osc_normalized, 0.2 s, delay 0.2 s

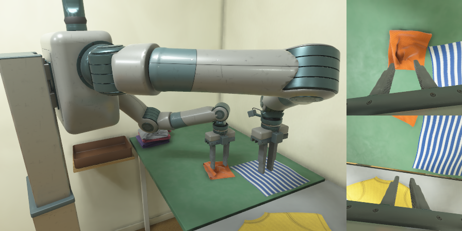R 570 -366 932, 0 0 -100, 98 -18 0, 30. L 565 -129 836, 0 0 -100, 97 -23 0, 54. Base. Camera -124 -812 1414, 52 79 -33, 83 -55 -3

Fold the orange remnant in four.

[0.000, 0.000, 0.000, 0.000, 0.000, 0.000, 0.54, -0.001, 0.000, -0.086, -0.006, 0.001, 0.007, 0.16, 0.000, 0.000, 0.000]
